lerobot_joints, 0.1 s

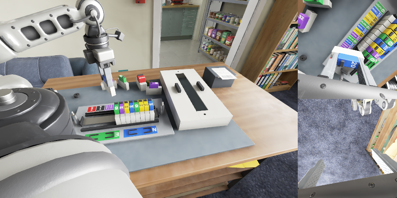R joints 10 122 17 111 -50 101 -153, 298 -358 300, 0 0 -100, 0 100 0, 110. L joints 82 109 -66 119 -81 102 6, 253 474 157, 1 1 -100, -9 -100 -1, 42. Torso joints 378. Base. Head 49 40. Camera 96 64 411, 51 58 -64, 75 -66 0
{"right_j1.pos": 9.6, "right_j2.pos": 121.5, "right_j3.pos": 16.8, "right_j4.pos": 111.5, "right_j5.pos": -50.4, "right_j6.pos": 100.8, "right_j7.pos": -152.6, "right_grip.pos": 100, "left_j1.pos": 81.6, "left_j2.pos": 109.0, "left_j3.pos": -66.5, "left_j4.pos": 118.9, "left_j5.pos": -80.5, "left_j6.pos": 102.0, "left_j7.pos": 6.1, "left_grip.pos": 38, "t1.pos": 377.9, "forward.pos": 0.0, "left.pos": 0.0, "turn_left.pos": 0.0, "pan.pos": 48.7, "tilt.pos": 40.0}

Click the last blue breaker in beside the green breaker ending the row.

{"right_j1.pos": 9.7, "right_j2.pos": 121.5, "right_j3.pos": 16.8, "right_j4.pos": 111.5, "right_j5.pos": -50.4, "right_j6.pos": 100.8, "right_j7.pos": -152.6, "right_grip.pos": 100, "left_j1.pos": 82.3, "left_j2.pos": 110.6, "left_j3.pos": -65.5, "left_j4.pos": 123.9, "left_j5.pos": -77.9, "left_j6.pos": 102.8, "left_j7.pos": 0.3, "left_grip.pos": 26, "t1.pos": 377.9, "forward.pos": 0.1, "left.pos": 0.0, "turn_left.pos": 0.0, "pan.pos": 48.6, "tilt.pos": 40.0}
